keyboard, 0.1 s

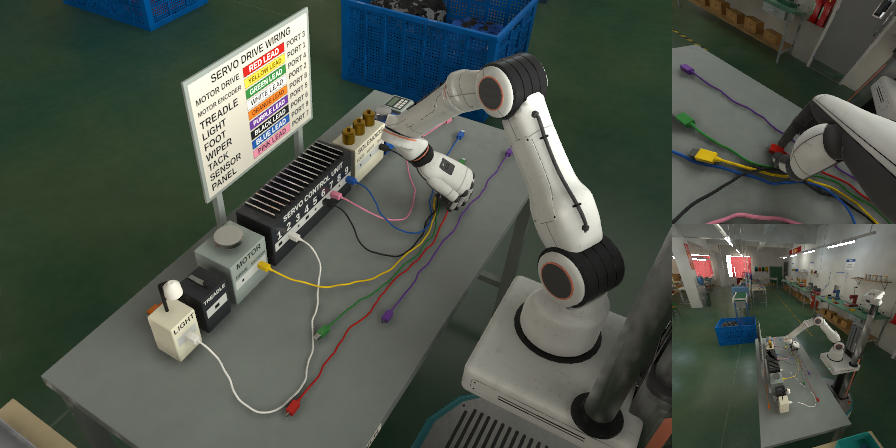R 303 1075 1266, 9 97 24, 92 2 -40, 1, tips 22 50 175, 23 82 177, 10 62 91, -14 58 81, -31 58 73. Base. Camera 1095, -1 67 74, 100 1 0

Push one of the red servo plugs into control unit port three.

> x1 thumb 0 2 -1 index 0 -2 -1 middle -1 1 0 ring 0 0 -1
